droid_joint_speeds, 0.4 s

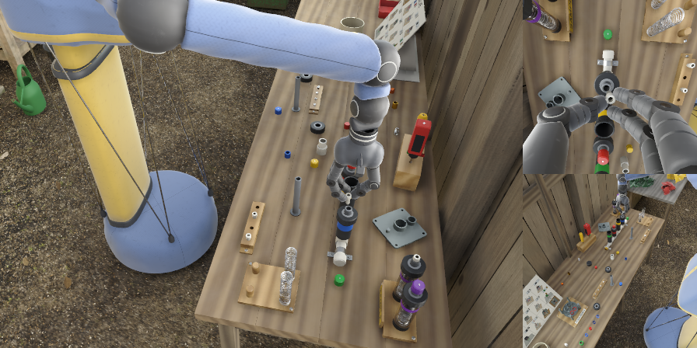R joints 96 54 -114 80 -72 7 -61, 819 -550 208, -2 0 -100, -100 5 2, 2, tips 0 -15 176, 15 14 178, -15 6 177. Torso joints 873. Base. Camera 721 -1337 1019, -11 70 -70, 99 16 0

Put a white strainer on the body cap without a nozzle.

[-0.01, -0.02, 0.00, -0.04, 0.00, 0.01, -0.02, 1.00, 0.000, 0.000, 0.000, 0.000, 0.000, 0.000, 0.000, 0.000, 0.000, 0.000, 0.000, 0.000, 0.000]
